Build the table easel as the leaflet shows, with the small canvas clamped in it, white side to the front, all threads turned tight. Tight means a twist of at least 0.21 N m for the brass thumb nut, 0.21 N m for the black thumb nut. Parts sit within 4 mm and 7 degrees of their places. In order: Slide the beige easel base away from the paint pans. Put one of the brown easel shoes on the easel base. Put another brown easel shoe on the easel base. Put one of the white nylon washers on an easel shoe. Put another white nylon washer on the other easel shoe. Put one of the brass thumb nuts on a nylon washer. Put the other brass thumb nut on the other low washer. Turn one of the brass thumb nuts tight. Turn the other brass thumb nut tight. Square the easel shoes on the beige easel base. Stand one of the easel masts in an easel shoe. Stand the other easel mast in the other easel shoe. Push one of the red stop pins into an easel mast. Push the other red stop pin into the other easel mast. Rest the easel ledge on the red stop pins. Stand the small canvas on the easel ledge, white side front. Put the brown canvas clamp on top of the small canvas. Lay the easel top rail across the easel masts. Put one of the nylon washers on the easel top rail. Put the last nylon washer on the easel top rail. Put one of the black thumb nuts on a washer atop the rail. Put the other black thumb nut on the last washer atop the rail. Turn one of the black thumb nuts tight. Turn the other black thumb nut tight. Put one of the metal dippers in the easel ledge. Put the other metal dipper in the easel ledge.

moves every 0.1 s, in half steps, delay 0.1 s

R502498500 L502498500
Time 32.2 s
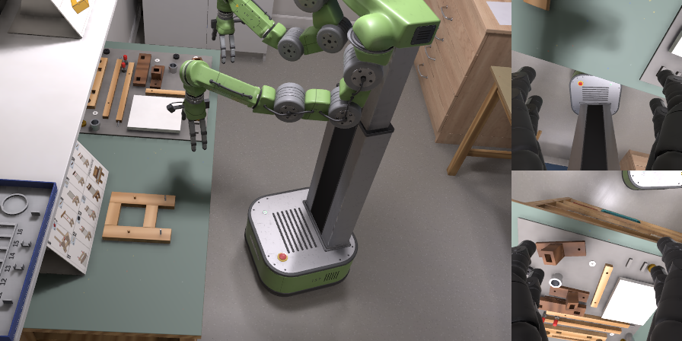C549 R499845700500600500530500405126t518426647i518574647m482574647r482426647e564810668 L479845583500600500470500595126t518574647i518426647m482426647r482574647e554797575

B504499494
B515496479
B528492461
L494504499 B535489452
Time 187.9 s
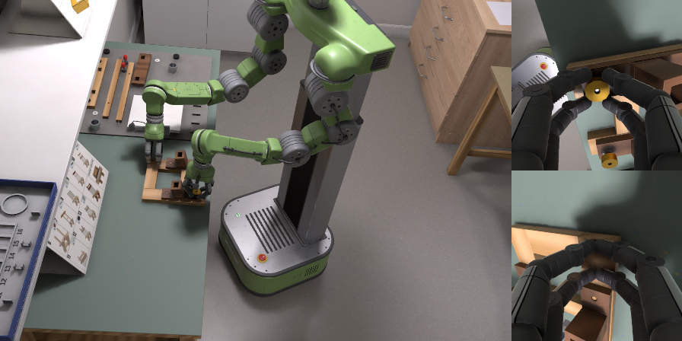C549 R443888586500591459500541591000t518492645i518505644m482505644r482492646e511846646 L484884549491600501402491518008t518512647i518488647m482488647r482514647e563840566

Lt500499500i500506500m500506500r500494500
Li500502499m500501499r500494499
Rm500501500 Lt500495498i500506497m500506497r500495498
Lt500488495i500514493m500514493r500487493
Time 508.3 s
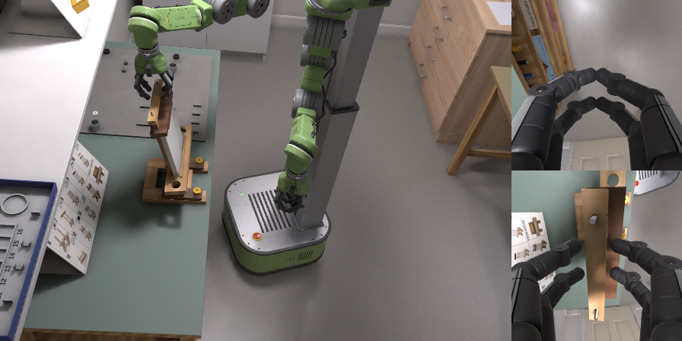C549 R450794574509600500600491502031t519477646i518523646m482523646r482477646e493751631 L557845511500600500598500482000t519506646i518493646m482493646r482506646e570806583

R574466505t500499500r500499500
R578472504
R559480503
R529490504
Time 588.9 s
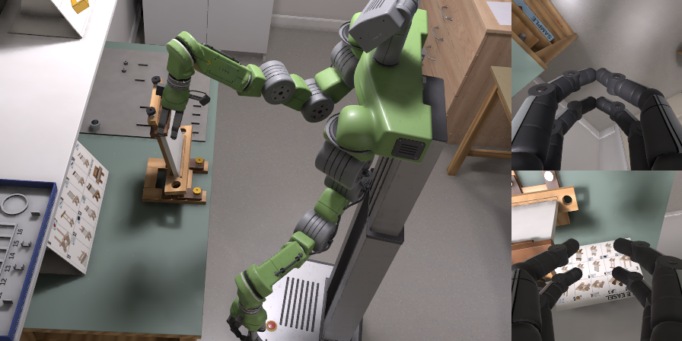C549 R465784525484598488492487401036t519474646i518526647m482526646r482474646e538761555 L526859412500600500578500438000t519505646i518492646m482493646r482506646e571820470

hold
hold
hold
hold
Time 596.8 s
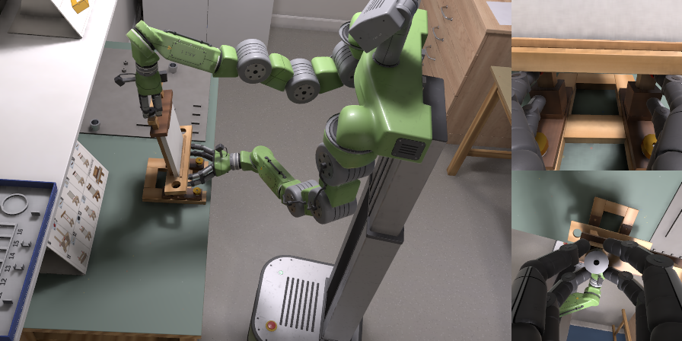C549 R449792550502600499469501595012t518487647i518514647m482514647r482486647e521750563 L475872568402521499499500600124t519570647i518430646m482430647r482570647e567828505

Rt500505500i500495500m500495500r500505500 Lt499499500
Rt500505500i500495500m500495500r500505500
Rt500505500i500494500m500494500r500506500
Rt500502499i500496499m500497499r500503499
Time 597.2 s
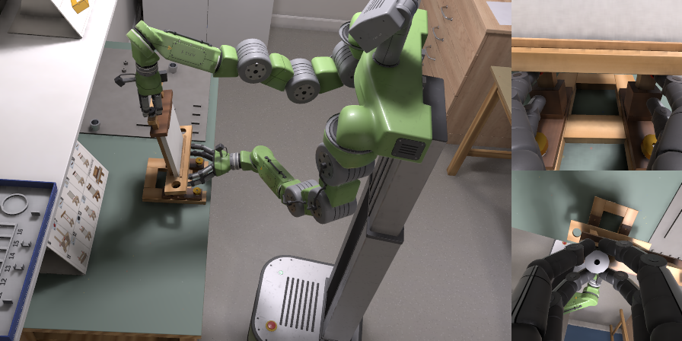C549 R449792550502600500468501595002t518492647i518509647m482509647r482491647e521750563 L475872568402521499499500600124t518570646i518430647m482430647r482570647e567828505

Rt500506497i500491496m500491496r500509496
R502500500500508500500t500510495i500485493m500486493r500514493
R502498500500546500500t500511495i500485493m500485493r500515493
R504498499502586500500 Lt501500501
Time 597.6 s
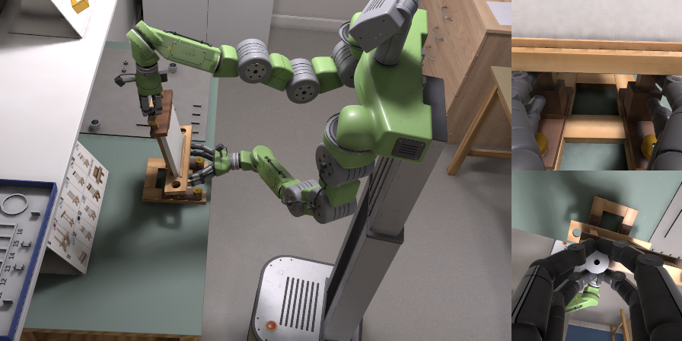C549 R449792550502600500470501595000t519494646i518507647m482506646r482493646e521750563 L475872568402521499499500600124t518570646i518430647m482430647r482570647e567828505

R504498499502608500500
R502498500502612500500
R502498500502612500500e494510499 Li500501500
R504496499504612499500e498500500
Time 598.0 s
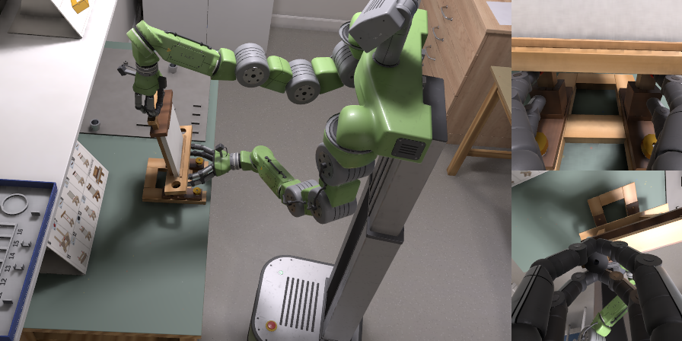C549 R449793550502600499539500592000t519495646i518504646m482504645r482498645e519755563 L475872568402521499499500600124t519570647i518430647m482430647r482570647e567828505

R504496499504610499500e500498500
R502498500502610500500e498498500
R502498500502612500500e498498500
R504496499502612500500e498498500 Lt500500499
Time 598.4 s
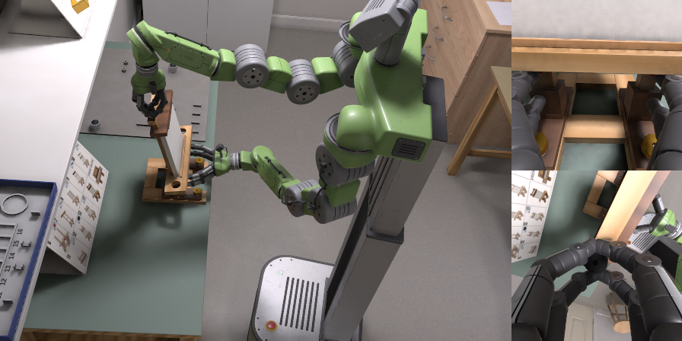C549 R449793550502600499593498536000t519495646i518503645m482504646r482498645e520755563 L475872568402521499499500600124t519570647i518430646m482430647r482570647e567828505

R504498497502614500500e498500500
R502498498502612500500e498500500
R502498500502612500500e496498501 Li500501501
R502498500502614500500e498500502
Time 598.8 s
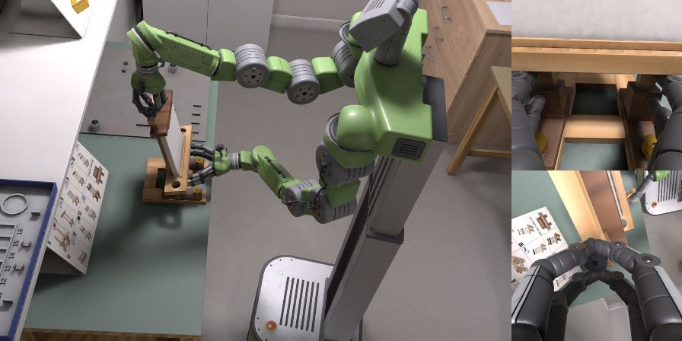C549 R449792550502600500590498456000t520494646i518502645m482505646r482498645e520755563 L475872568402521499499500600124t519570646i518430646m482430647r482570647e567828505

R504498499502612500500e498502502
R504498499502612500500e498502502
R502498500500612500500e498502502
R502500500500612502500e498504502 Lt499499501
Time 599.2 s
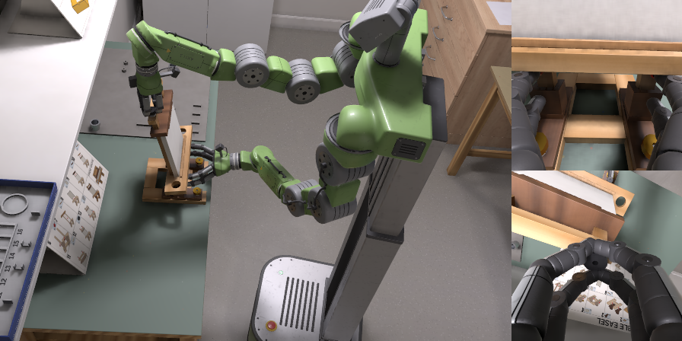C549 R449792550503600500530499405000t520494647i518502645m482504646r482498645e519754563 L475872568402521499499500600124t519570646i518430647m482430647r482570647e567828505

R502498500502612502500e500506502
R502498500502612502500e498506500
R502498500502614502500e498506500
R502498500502614502500e500504500 Li500501500
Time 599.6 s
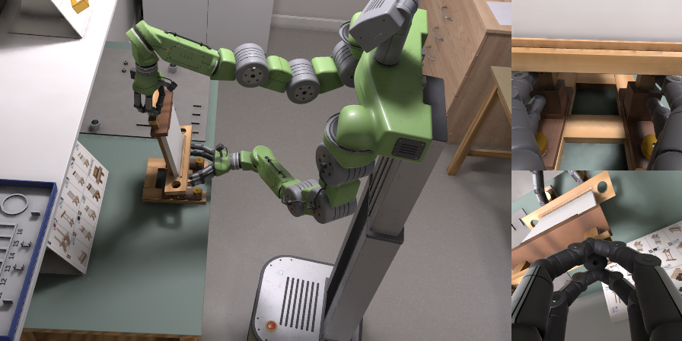C549 R449792550503600499451501413000t520494646i518502644m482504646r482498645e519754563 L475872568402521499499500600124t518570647i518430647m482430647r482570647e567828505

R504498499502612500500e500502500
R504498499502612500500e498502500
R504498499504612499500e498502500 Lt501500500
R504498499504614499500e500502500
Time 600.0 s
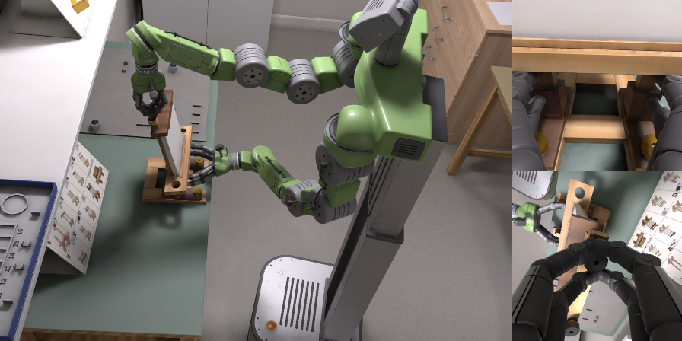C549 R449792550503600499403502476000t520494646i518503645m482504646r482499645e519754563 L475872568402521499499500600124t518570647i518430647m482430647r482570647e567828505

R502498500502614502500e498504500
R502498500502606502500r500508496
R504498499502572500500t499505497i500495497m500493496r500503498
R504498497500536500500t499496499i500505500m500504499r500492501
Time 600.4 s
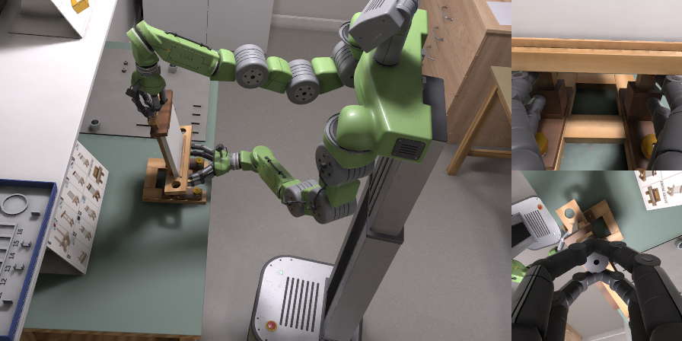C549 R449792551502600500415502553000t520494646i518503646m482505646r482499644e519755563 L475872568402521499499500600124t519570647i518430647m482430647r482570647e567828505

Rt499490500i500513501m500511501r500485503
Rt499489500i500515501m500513501r500483503
Rt499490501i500514501m500512502r500483504
Rt500496501i500507501m500505501
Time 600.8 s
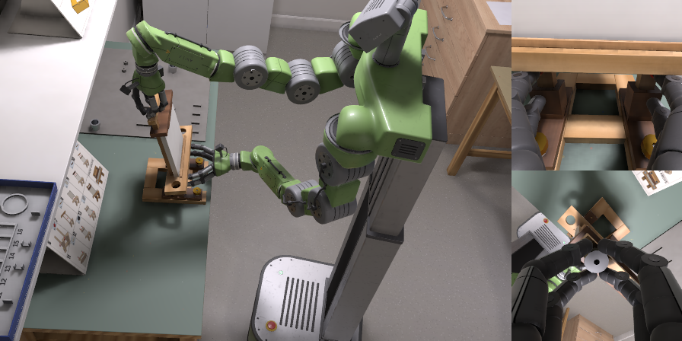C549 R449792550502600500425502566009t519486646i518512646m482512646r482489646e519756563 L475872568402521499499500600124t519570647i518430647m482430647r482570647e567828505

Rt500500501i500501500m500501500r500498500
Rt500501500m500499500r500502500
R504500499500494500500i500498500 Lt499499500
R504500499498456500500r500502500
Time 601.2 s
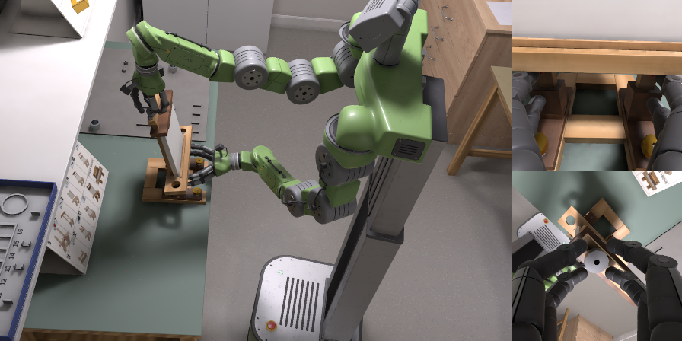C549 R449792550502600500425502566019t518483647i518518647m482517647r482481647e519756563 L475872568402521499499500600124t519570647i518430647m482430647r482570647e567828505

R504500501498412500500
R504498501498390502500e506478501
R504498499498388502500
R504498497498388500500e502490502
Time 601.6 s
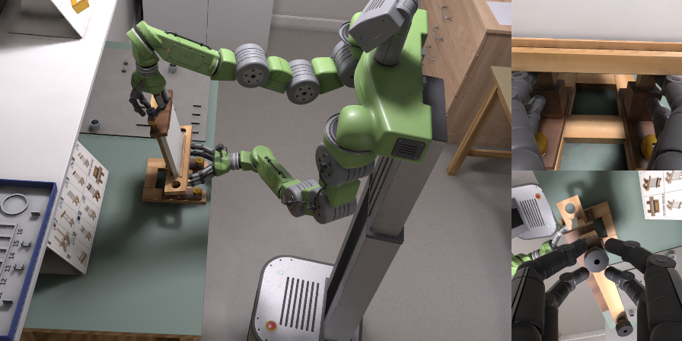C549 R449793551502600500402502520018t518483647i518517647m482517647r482483647e520754563 L475872568402521499499500600124t518570647i518430647m482430647r482570647e567828505

R504500499498388500500
R502498500498386500500e496502501 Lt501500500
R504498499498388500500
R504498499498388500500e498498500
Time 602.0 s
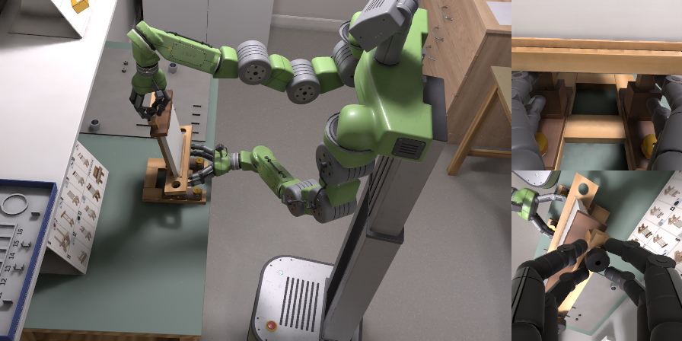C549 R449793550502600500419501442017t518483647i518517647m482517647r482483647e521752563 L475872568402521499499500600123t518570647i518430647m482430647r482570647e567828505

R504498499498386500500e496502501
R504500499498388500500e496504501
R502498500498386500500e496502501
R502500500498386500500
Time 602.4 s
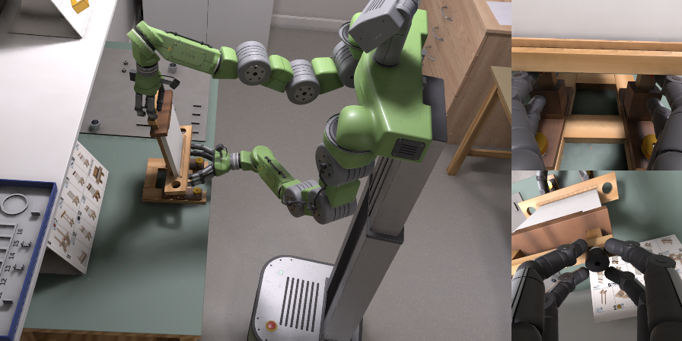C549 R449792550502600500487500401017t518483647i518517647m482517647r482483647e521752563 L475872568402521499499500600123t519570647i518430647m482430647r482570647e567828505

R504498499498386500500e498496500 Li500500499
R504498499498388500500e498500500
R504498499496386501500e498504500
R502498500496386503500e498502500 Li500500501
